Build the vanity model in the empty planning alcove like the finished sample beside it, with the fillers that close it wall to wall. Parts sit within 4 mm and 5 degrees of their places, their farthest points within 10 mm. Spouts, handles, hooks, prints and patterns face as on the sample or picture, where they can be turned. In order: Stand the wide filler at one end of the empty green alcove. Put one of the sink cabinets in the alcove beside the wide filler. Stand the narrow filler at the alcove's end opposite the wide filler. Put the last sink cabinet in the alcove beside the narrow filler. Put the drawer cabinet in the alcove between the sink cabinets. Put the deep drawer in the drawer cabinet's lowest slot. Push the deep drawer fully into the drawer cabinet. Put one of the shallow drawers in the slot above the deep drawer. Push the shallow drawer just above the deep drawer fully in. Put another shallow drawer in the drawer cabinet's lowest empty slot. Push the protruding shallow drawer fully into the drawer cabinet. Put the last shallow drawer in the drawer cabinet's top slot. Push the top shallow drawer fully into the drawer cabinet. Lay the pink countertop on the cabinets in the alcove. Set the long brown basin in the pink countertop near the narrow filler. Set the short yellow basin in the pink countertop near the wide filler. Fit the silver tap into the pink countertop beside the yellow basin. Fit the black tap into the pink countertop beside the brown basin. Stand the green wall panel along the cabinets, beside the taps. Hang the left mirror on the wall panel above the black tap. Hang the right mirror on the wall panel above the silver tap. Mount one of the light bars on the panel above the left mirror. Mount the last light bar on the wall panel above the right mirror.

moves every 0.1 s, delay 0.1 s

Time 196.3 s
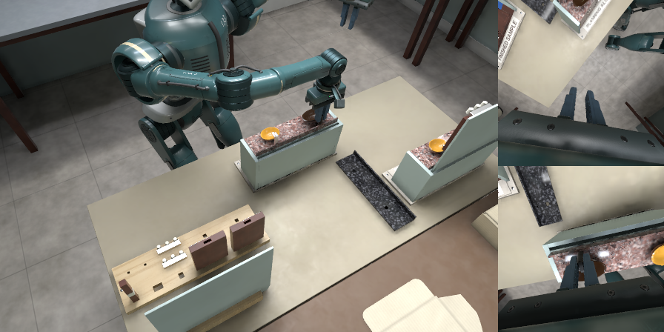C554 R555715451501600500412501452011e490651413 L576671510501600501419500558018e553647575

R501507499
R500505499
R500505499
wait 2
R501500500500500500500
hold
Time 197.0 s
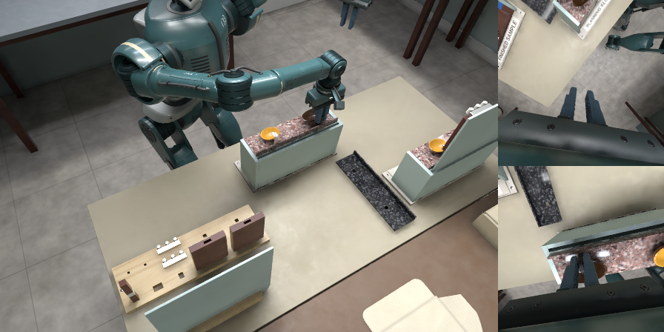C554 R555716451502600501412502452011e490652413 L575671510501600501419500558018e553647575

hold
hold
R500500500500500500513
hold
hold
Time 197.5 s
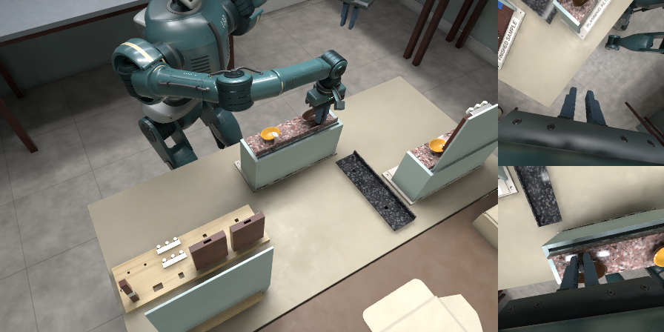C554 R555716451501600501412501452012e490652413 L576671510501600501419500558018e553647575

hold
R500497500
R500489499
R499481496500501500500
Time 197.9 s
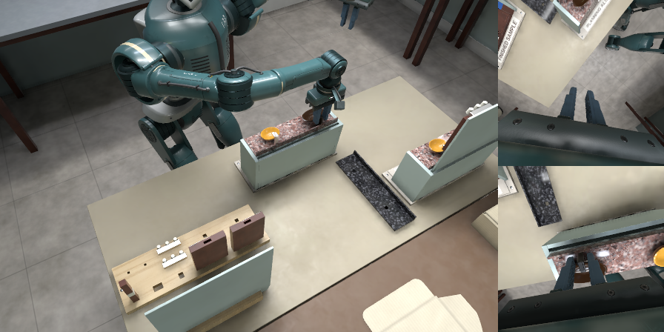C554 R555715451501600501412501452024e490652413 L576671510501600501419500558018e553647575

R495477491500503500500
R488479481501506500508
R479485464502512499500
R472491451502516499500
